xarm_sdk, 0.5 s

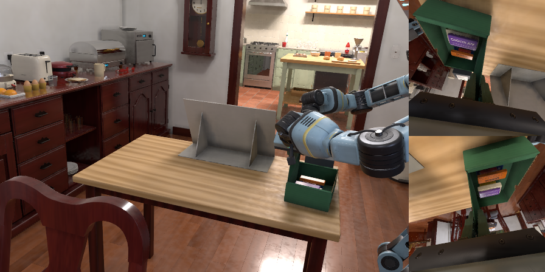R 483 -30 171, 3 71 -71, -100 5 0, 7. L 494 131 168, -5 -70 -71, 100 -6 0, 7. Base. Camera 384 1361 619, 33 -89 -32, -93 -36 5
right.set_servo_cartesian([483.2, -30.0, 171.0, -179.9, 45.0, -92.5])
right.set_gripper_position(51)
left.set_servo_cartesian([494.0, 130.8, 168.5, -179.8, 44.6, 86.6])
left.set_gripper_position(58)
base.move(0.0, 0.0, 0.0)

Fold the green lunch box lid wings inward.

right.set_servo_cartesian([482.4, -41.3, 181.6, -179.9, 45.0, -93.1])
right.set_gripper_position(360)
left.set_servo_cartesian([494.7, 130.4, 167.7, -179.8, 44.6, 87.4])
left.set_gripper_position(0)
base.move(-0.1, 0.1, 0.0)
